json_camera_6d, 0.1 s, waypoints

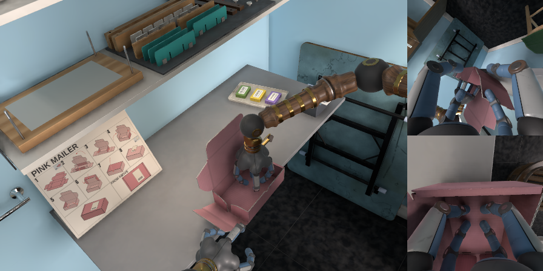R 196 175 1289, 13 73 67, 5 67 -74, 40, tips 0 -30 179, 30 0 179, 0 29 179, -30 0 179. L 97 340 1055, 47 -10 88, -39 87 31, 79, tips 0 50 179, 50 0 179, 0 -49 179, -50 0 179. Base. Camera 1940, -13 -73 -67
{"right": {"position": [0.196, 0.175, 1.289], "rotation": [0.991, -0.128, -0.048, 0.051, 0.671, -0.739], "gripper": 0.040, "thumb": [0.000, -0.030, 0.179], "index": [0.030, 0.000, 0.179], "middle": [0.000, 0.029, 0.179], "ring": [-0.030, 0.000, 0.179]}, "left": {"position": [0.097, 0.340, 1.055], "rotation": [0.794, 0.485, -0.367, -0.389, 0.868, 0.307], "gripper": 0.079, "thumb": [0.000, 0.050, 0.179], "index": [0.050, 0.000, 0.179], "middle": [0.000, -0.049, 0.179], "ring": [-0.050, 0.000, 0.179]}, "base": [0.000, 0.000, 0.000]}

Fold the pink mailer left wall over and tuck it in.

{"right": {"position": [0.198, 0.183, 1.297], "rotation": [0.991, -0.126, -0.046, 0.052, 0.671, -0.739], "gripper": 0.047, "thumb": [0.000, -0.032, 0.180], "index": [0.033, -0.001, 0.181], "middle": [-0.003, 0.035, 0.182], "ring": [-0.033, 0.003, 0.180]}, "left": {"position": [0.100, 0.328, 1.055], "rotation": [0.734, 0.579, -0.354, -0.468, 0.810, 0.354], "gripper": 0.080, "thumb": [0.000, 0.050, 0.180], "index": [0.050, 0.000, 0.179], "middle": [0.000, -0.049, 0.179], "ring": [-0.049, -0.001, 0.179]}, "base": [0.000, 0.000, 0.000]}
